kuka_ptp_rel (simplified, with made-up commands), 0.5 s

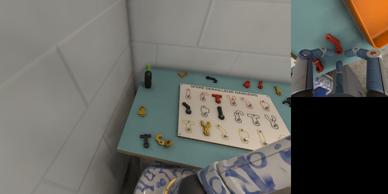R joints 70 41 -29 62 19 81 68, 107 -563 1009, 0 0 -100, -96 -28 0, 29, tips 0 -22 133, 20 11 132, -20 11 133. Torso joints 486. Base. Camera 19 150 1509, 67 0 -74, -1 -100 0

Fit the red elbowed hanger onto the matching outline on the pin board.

PTP_REL {A1 -0.32, A2 0.14, A3 0.01, A4 2.31, A5 0.68, A6 -2.25, A7 -0.03}
GRIP(28.9)
